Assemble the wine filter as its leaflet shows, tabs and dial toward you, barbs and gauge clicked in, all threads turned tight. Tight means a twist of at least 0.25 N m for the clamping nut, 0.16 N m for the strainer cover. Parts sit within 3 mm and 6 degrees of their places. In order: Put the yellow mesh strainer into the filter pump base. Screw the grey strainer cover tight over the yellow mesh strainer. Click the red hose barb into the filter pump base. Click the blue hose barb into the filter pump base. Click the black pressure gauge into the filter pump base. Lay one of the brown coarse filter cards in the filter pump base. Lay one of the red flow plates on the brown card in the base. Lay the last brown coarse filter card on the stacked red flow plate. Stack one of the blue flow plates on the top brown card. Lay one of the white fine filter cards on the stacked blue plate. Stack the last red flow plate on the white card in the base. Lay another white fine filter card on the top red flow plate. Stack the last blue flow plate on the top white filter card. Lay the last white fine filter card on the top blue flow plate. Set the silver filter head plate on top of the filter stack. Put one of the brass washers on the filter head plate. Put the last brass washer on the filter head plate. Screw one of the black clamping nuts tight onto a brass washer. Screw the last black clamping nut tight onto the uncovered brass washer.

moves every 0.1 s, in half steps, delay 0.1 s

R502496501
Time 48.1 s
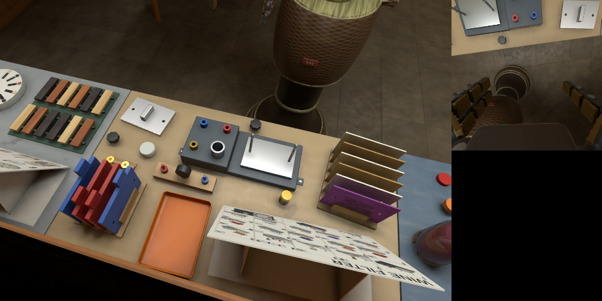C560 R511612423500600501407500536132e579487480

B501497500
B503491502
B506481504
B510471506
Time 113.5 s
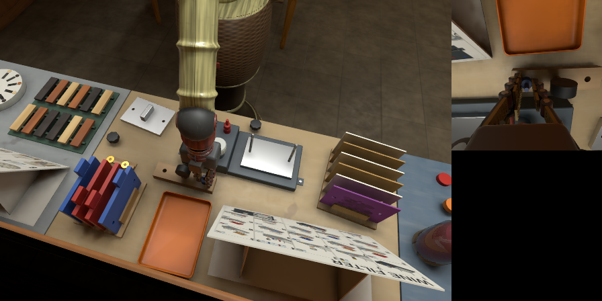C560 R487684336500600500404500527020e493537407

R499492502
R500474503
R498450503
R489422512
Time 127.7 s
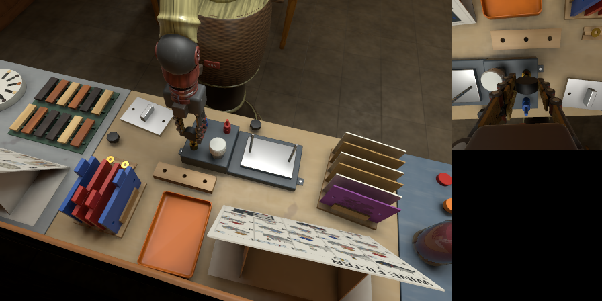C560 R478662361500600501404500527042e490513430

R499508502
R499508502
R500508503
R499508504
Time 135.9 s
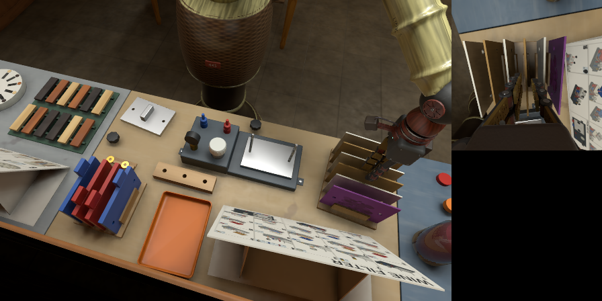C560 R598661329500600500462500408019e550544412

hold
R497494505
hold
hold
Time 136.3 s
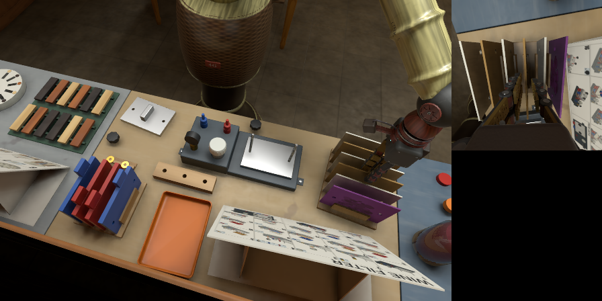C560 R598662329500600500462500408019e550544412

hold
R498496503500500500481
hold
hold
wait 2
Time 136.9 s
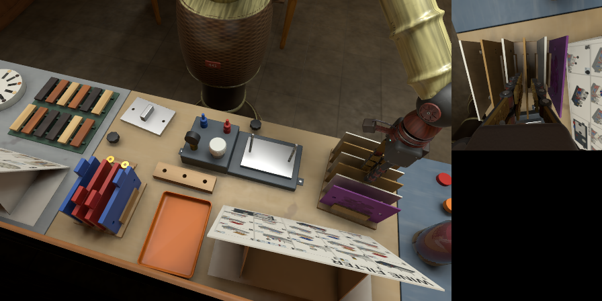C560 R598662329500600500462500408014e550544412

hold
hold
hold
hold
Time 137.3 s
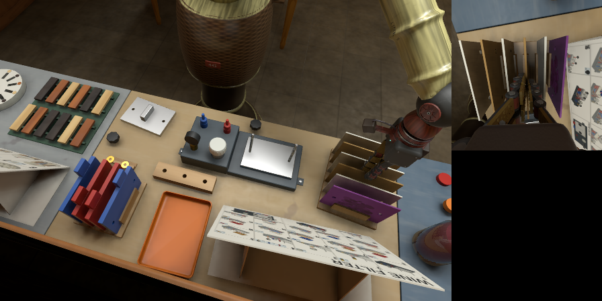C560 R598662329500600500462500408003e550544412

hold
hold
hold
R499484502
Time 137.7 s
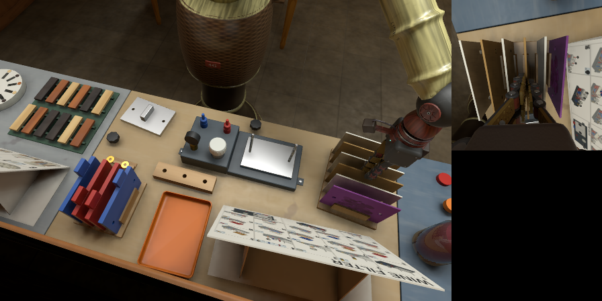C560 R598662329500600500462500408003e550544412

R499466502
R498446503
R498434506
R495428507500498497500
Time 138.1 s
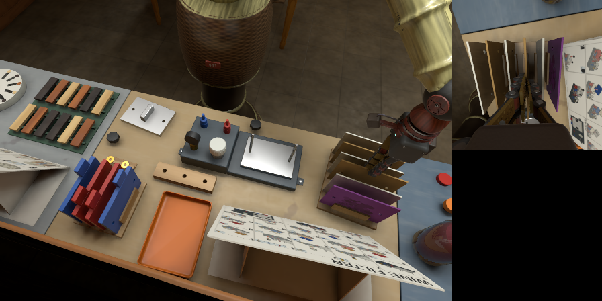C560 R598655329500600500462500408003e549542413

R490428507498496489500
R480424511493496478500
R468418517490494469500
R465414522486492465500
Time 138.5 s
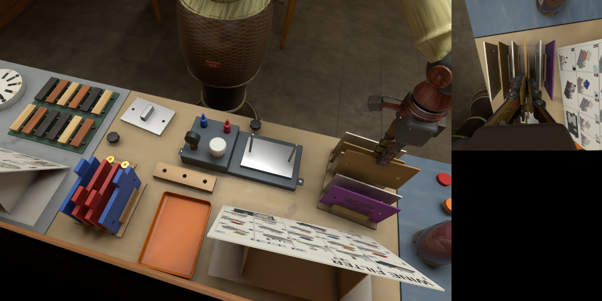C560 R596641330510599497464500407003e544531418

R465420524480492466500
R470430525471496472500
R471442526465498480500
R471452531462500488500
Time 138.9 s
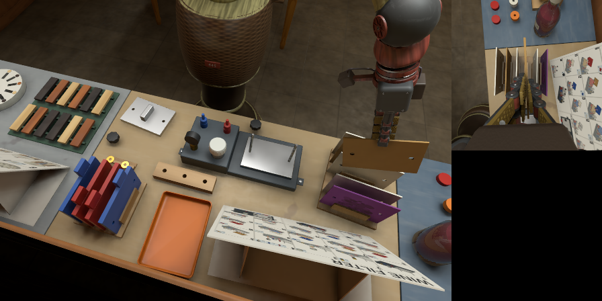C560 R589626335532593481467492406003e530513431

R470460532460500494500
R470470535460502498500
R471480541460504504500
R472492546463506508500
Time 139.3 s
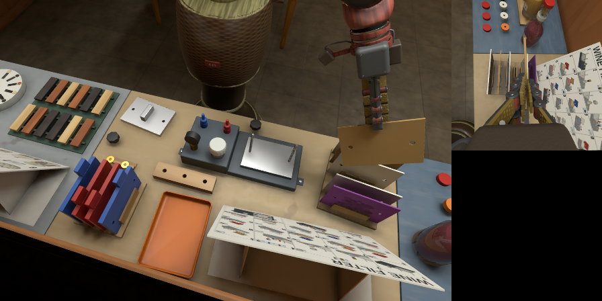C560 R584619341536582456466467412003e523502449

R475504549464508509500
R478516551467508508500e518468513
R478536558468508514500
R472550566468512521500
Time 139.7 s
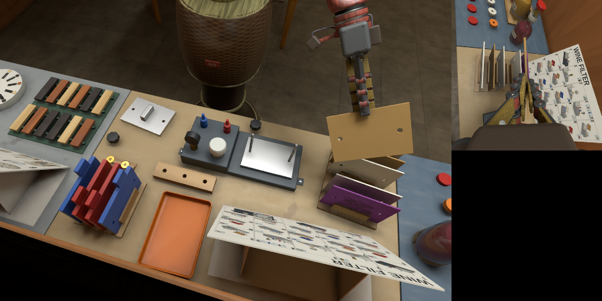C560 R579621351529570435465445424003e522495458

R470558570470516525500
R469556564471516526500
R466554554473516527500
R463550545472518529500
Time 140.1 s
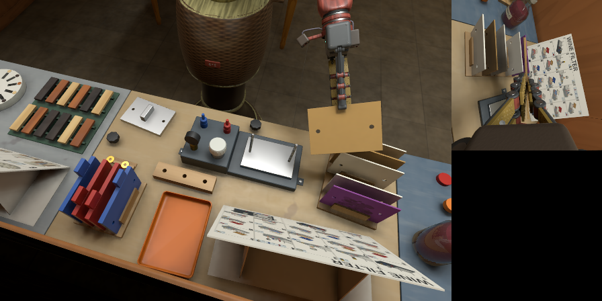C560 R574632364511559420470425441003e532498458

R457544536472518529500
R454540531474518530500
R448536525473516527500
R442534520471516526500
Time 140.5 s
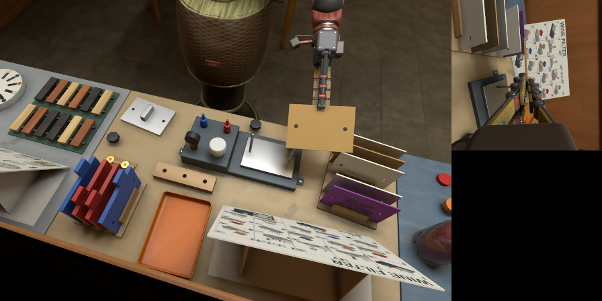C560 R565641371490543410482410460003e548509454

R434534514468514524500
R428530508467512523500
R423526502464508519500
R426524497464506513500
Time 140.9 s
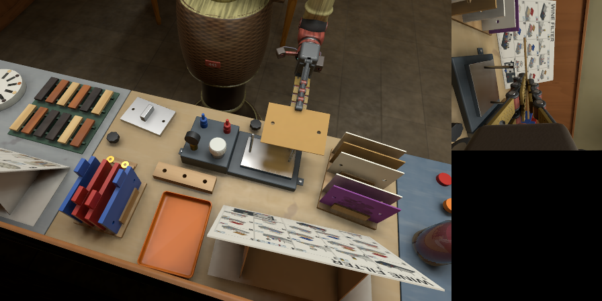C560 R552648373477520405495402481003e561527446

R442528495473502507500
R462534498482500504500
R481534499492500501500
R493534503496500499500
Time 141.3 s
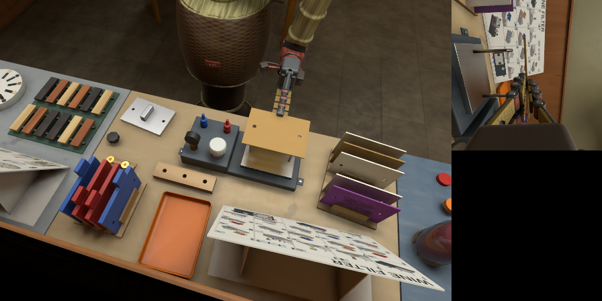C560 R541655372475502403501400498003e564547435

R499520502
hold
hold
hold
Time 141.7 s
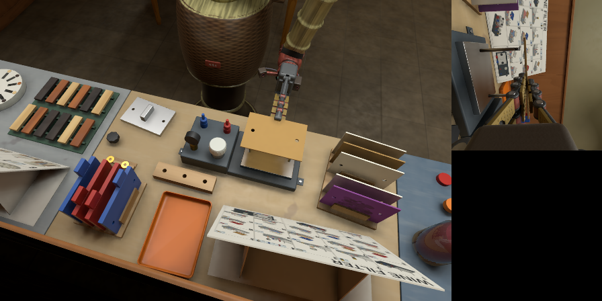C560 R541659372475501403500400499003e565554433

hold
hold
R500498500
R501502498497500500500
R502506497
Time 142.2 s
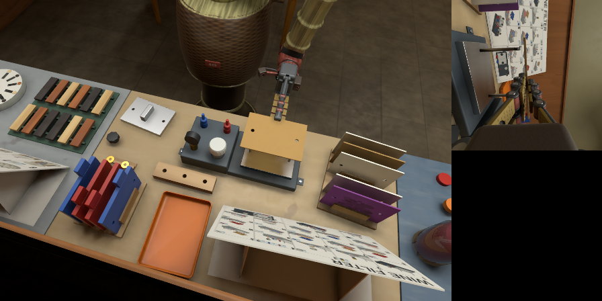C560 R541659372475501403500400499003e565553433

R501508498
R500506500
R499506502
R499506502
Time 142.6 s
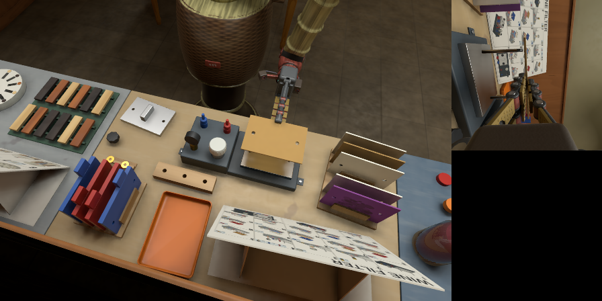C560 R542661371475500403500400500003e566556432

R499506502
R498506503
R498508503
R498508503
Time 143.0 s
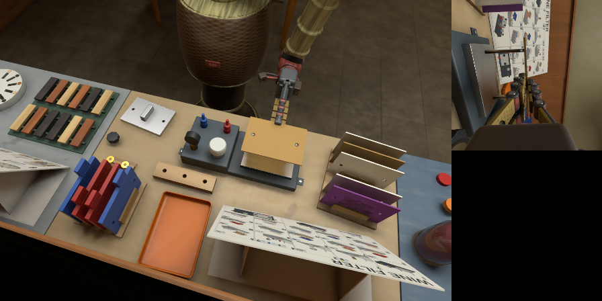C560 R542663371475500403500400500003e566558431

R499508502501498498500
R499508502
R499508502504500498500
R499506502
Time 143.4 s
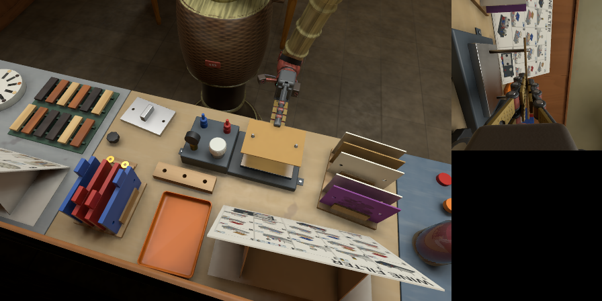C560 R542665371475501403500400499003e566560431

hold
hold
hold
R499528502508500499500
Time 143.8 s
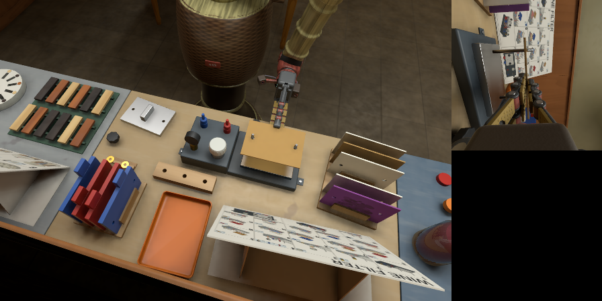C560 R542666371475502403499400498003e567560431

R499558502518500496500
R499566502519500494500
R499550502516500494500
R498528503
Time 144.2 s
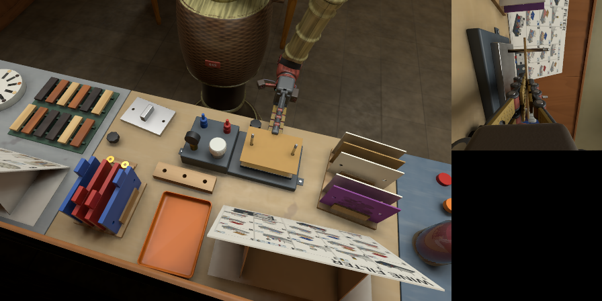C560 R542676371475511404497401489003e567564430

hold
hold
hold
R499496502500500500513
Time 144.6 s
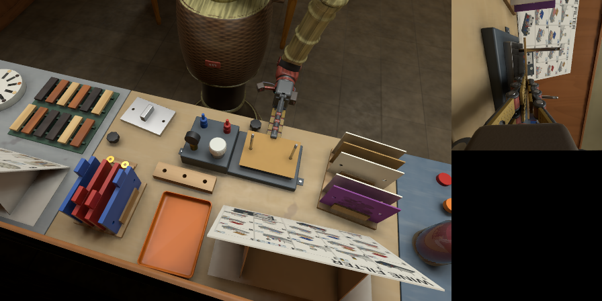C560 R542680371475516404496401485003e567565429

hold
hold
R499496502
hold
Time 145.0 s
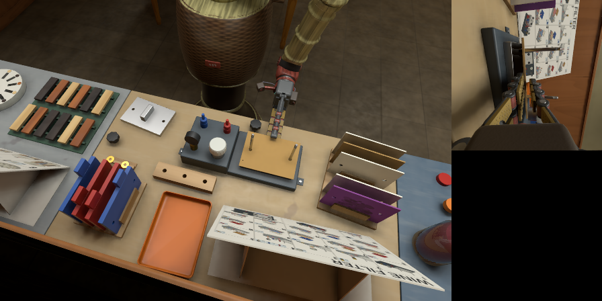C560 R542680371475516404496401485015e567564429

hold
R501496508
R509490543
R515482575
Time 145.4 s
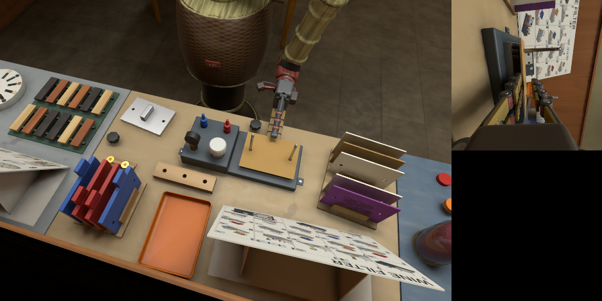C560 R542679372475516404496401485019e567564429

R506472571
R487464540501500496500
R450448498506502487500
R419434472513506478500
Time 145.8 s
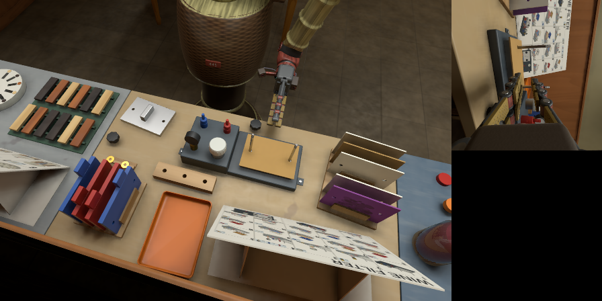C560 R542674383476517404494401484019e573560439

R396432456519512470500
R390438451524516463500
R389448446528522461500
R390454441532526462500
